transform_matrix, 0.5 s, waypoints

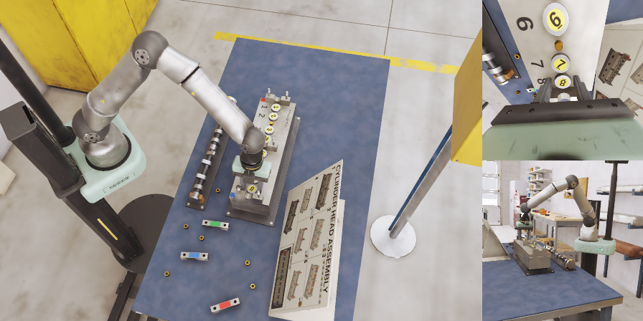R 361 -428 124, -13 -11 -98, 65 -76 0, 43. Base. Camera 64 -971 1347, 23 46 -86, 83 -55 -7
matrix: 0.748 0.650 -0.134 0.361 0.641 -0.760 -0.111 -0.428 -0.174 -0.003 -0.985 0.124; gripper: 0.043
base: 0.000 0.000 0.000

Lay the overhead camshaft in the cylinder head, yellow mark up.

matrix: 0.752 0.651 -0.099 0.370 0.646 -0.759 -0.085 -0.357 -0.131 0.000 -0.991 0.150
